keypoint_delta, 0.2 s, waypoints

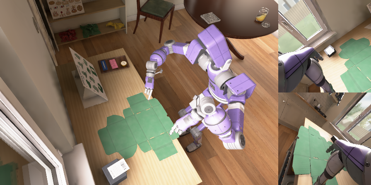R 111 1292 950, -12 96 -25, -7 -26 -96, 71, tips 15 -12 123, 15 105 124, 6 43 75, -10 41 66. L 251 1030 523, 0 100 0, 91 0 42, 71, tips 15 12 123, 15 -104 124, 6 -44 75, -10 -40 66. Base. Camera 1377, 2 80 60, 100 -3 0

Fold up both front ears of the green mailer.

R506502502520499498519504506t500500500i501500500m500501500r500500500 L500500500t500500500i500498500m500500500r500501500
